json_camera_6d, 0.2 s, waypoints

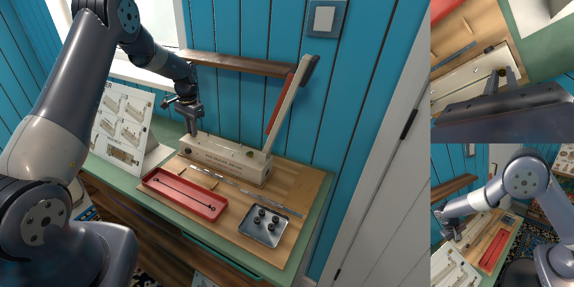R -87 -46 916, 6 80 59, -71 -38 59, 19. Base. Camera 600, -6 -81 -59
{"arm": {"position": [-0.087, -0.046, 0.916], "rotation": [-0.698, 0.456, -0.552, -0.713, -0.381, 0.588], "gripper": 0.019}, "base": [0.000, 0.000, 0.000]}

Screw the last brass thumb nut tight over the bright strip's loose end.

{"arm": {"position": [-0.087, -0.045, 0.916], "rotation": [-0.849, 0.351, -0.394, -0.524, -0.478, 0.704], "gripper": 0.016}, "base": [0.000, 0.000, 0.000]}
